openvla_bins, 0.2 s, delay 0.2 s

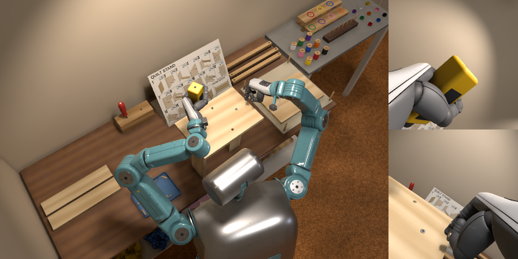R 215 -127 1432, -34 44 83, -63 -76 15, 0, tips 21 44 80, 17 48 125, 6 44 74. L 34 -147 1251, 56 -75 35, 82 46 -34, 0, tips 17 -40 119, 20 -52 121, 5 -42 120. Base. Camera 2397, -2 -51 -86

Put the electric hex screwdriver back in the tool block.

128 128 128 128 128 128 0 128 128 128 128 128 128 128 128 128 92 115 136 127 117 108 0 128 128 128 128 128 128 128 128 128 128 128 128
